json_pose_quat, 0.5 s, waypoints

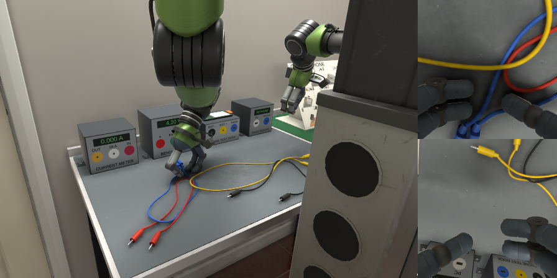R 316 -270 142, 12 6 -99, -39 92 0, 26, tips 0 -22 129, 12 21 130, -12 21 130. L 348 92 0, -2 5 -100, -35 94 5, 26, tips 0 22 129, 12 -21 130, -12 -21 130. Base. Camera -267 402 392, 78 -49 -38, -53 -85 1
{"right": {"position": [0.316, -0.270, 0.142], "rotation": [0.066, -0.197, 0.978, 0.016], "gripper": 0.026, "thumb": [0.000, -0.022, 0.129], "index": [0.012, 0.021, 0.130], "middle": [-0.012, 0.021, 0.130]}, "left": {"position": [0.348, 0.092, 0.000], "rotation": [0.005, 0.177, -0.984, -0.025], "gripper": 0.026, "thumb": [0.000, 0.022, 0.129], "index": [0.012, -0.021, 0.130], "middle": [-0.012, -0.021, 0.130]}, "base": [0.000, 0.000, 0.000]}

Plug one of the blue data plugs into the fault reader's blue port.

{"right": {"thumb": [0.000, -0.023, 0.129], "index": [0.012, 0.021, 0.131], "middle": [-0.012, 0.021, 0.131]}, "left": {"position": [0.348, 0.092, -0.002], "rotation": [0.006, 0.177, -0.984, -0.024], "gripper": 0.014, "thumb": [0.000, 0.015, 0.129], "index": [0.012, -0.015, 0.130], "middle": [-0.012, -0.015, 0.130]}}
